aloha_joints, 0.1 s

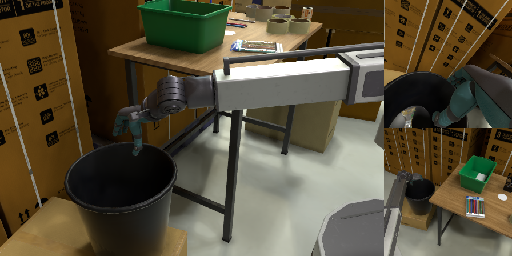R joints -78 84 268 -37 -49 67, 309 842 627, 7 23 -97, 86 48 17, 80, tips 17 0 122, 21 95 122, 4 95 123, -13 95 120, -28 95 102. Torso joints 378. Camera -494 847 1123, 84 -20 -50, -23 -97 1
[-1.356, 1.468, 0.268, -0.646, -0.861, 1.172, 0.86, 0.017, 0.000, 0.122, 0.021, 0.095, 0.122, 0.004, 0.095, 0.123, -0.013, 0.095, 0.120, -0.028, 0.095, 0.102, 0.378]

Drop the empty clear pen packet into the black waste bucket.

[-1.357, 1.484, 0.265, -0.638, -0.874, 1.159, 0.85, 0.017, 0.000, 0.122, 0.021, 0.095, 0.122, 0.004, 0.095, 0.123, -0.013, 0.095, 0.120, -0.028, 0.095, 0.102, 0.378]
